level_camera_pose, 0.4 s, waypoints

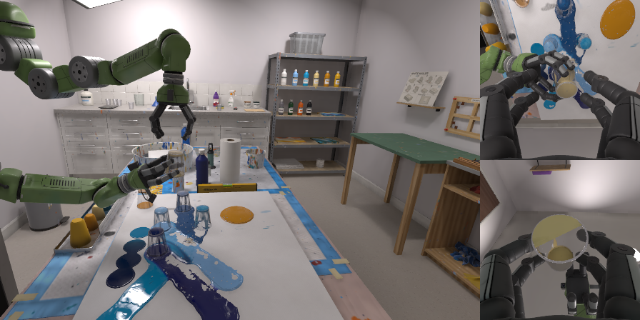R -191 264 757, 91 -42 0, -1 -3 100, 45, tips 18 -30 146, 18 30 146, -18 29 146, -18 -29 146. L -201 179 793, -4 100 -5, 100 4 4, 63, tips 18 40 146, 18 -39 146, -18 -39 146, -18 39 147. Base. Camera 559, 1 31 95, 100 -3 0
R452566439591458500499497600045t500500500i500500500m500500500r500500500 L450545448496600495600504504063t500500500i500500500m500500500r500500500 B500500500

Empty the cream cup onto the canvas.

R450564441588453505498506600030t500510498i500486497m500486497r500512497 L451544442497600494600504503063m500501500
